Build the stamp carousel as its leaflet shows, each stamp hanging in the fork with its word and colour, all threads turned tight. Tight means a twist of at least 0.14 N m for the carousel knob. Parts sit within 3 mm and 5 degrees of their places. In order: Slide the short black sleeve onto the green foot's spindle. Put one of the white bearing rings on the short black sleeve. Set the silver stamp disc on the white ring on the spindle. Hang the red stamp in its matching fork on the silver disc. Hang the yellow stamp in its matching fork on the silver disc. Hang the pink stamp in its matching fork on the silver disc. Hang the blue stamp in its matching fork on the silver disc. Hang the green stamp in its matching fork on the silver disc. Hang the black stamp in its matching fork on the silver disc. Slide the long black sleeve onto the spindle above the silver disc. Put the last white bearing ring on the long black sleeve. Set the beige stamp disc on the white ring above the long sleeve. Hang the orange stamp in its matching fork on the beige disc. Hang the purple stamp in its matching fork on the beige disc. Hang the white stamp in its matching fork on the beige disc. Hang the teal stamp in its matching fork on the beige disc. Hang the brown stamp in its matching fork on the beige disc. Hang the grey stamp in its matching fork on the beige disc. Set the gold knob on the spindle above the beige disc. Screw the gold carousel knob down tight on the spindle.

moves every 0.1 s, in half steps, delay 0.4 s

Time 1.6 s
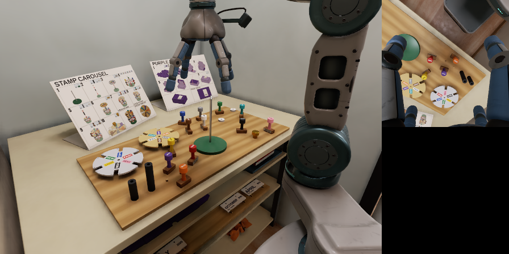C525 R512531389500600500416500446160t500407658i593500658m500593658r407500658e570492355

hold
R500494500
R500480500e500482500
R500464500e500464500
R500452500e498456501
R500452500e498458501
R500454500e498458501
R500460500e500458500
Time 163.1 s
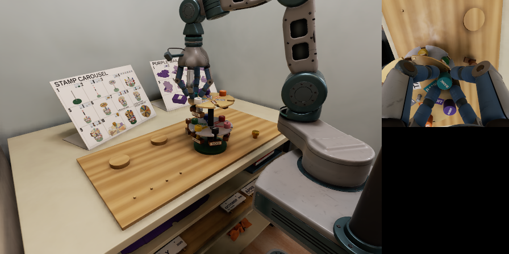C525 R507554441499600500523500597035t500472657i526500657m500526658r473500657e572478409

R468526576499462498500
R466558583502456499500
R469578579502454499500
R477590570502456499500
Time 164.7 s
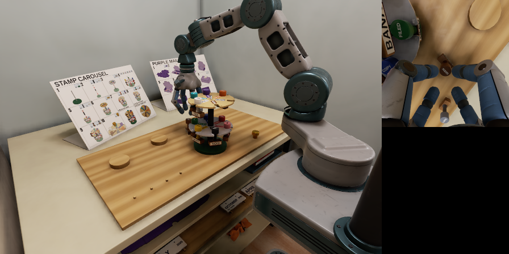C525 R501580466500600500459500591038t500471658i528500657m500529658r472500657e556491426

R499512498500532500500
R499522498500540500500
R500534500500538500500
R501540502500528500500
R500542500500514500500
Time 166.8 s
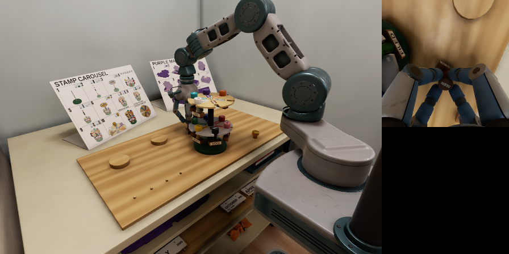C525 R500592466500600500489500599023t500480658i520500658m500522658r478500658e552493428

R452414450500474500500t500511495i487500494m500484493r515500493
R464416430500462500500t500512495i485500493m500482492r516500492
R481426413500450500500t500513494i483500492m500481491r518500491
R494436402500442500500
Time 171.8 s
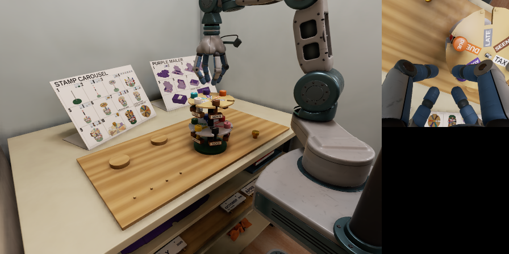C525 R523548462500600499407499464038t500471658i528500657m500528658r472500657e581480415

R477582594503474501500
R479584582503478501500
R484574555503486501500
R493558528504492501500
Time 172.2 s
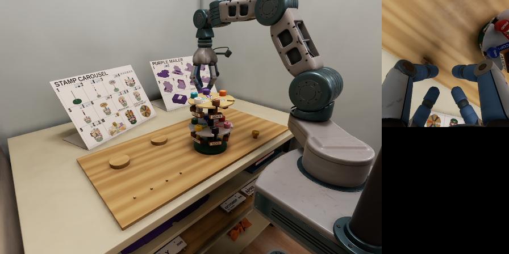C525 R519562486500600499416499445038t500471658i528500657m500528658r472500657e568489431

R497532510
hold
R500502500500500500500
hold
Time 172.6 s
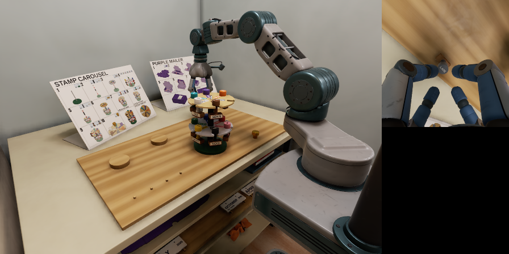C525 R515578500500600499425499434038t500471658i528500657m500528658r472500657e560502444

R500500500
R497504499
R497522499e501512504
R500544500
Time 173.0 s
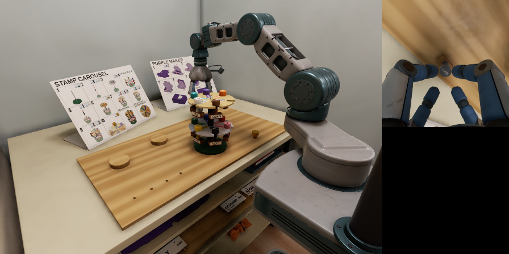C525 R515581501500600500426500433038t500471658i528500657m500528658r472500657e559503445

R501552502
R500546500
R499526498
hold
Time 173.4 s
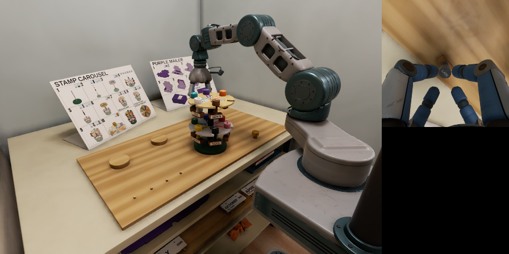C525 R515584501500600500426500433038t500471658i528500657m500528658r472500657e559504445

R500500500
hold
Rt500506500i496500500m500494500r505500500
hold
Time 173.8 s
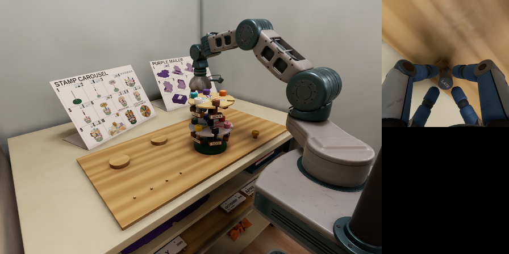C525 R515592501500600500426500433038t500471658i528500657m500528658r472500657e558507447

Rt500506499i496500500m500494499r505500500
Rt500506500i496500500m500494500r505500500
R500500500500502500500t500505500i496500500m500495500r505500500
Rt500501500i496500500m500499500r505500500
Rt500499499i496500500m500500499r505500500
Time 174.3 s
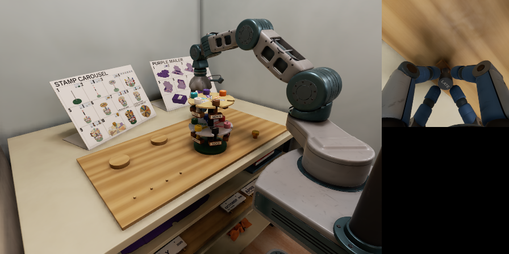C525 R515592501500600500426500433030t500475658i526500657m500524658r475500657e558507447

Rt500505498i496500498m500493497r504500498
R500496500t500510496i490500495m500486494r510500494
R503474497500502500500t500514494i484500491m500480491r517500490
R509450490500510500500i483500491m500480490r518500490
R529432468500534500500t500513494r517500491
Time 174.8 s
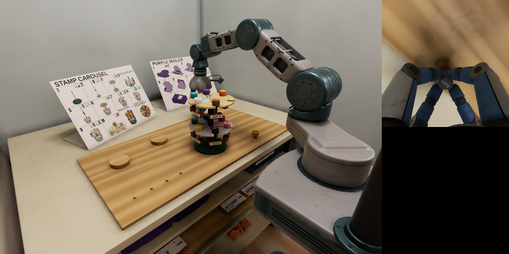C525 R515592501500600500425500434024t500479658i522500658m500522658r480500658e558507447

R548424444500560500500
R567424427500580500500
R577432419498592501500
R577440414497598499500
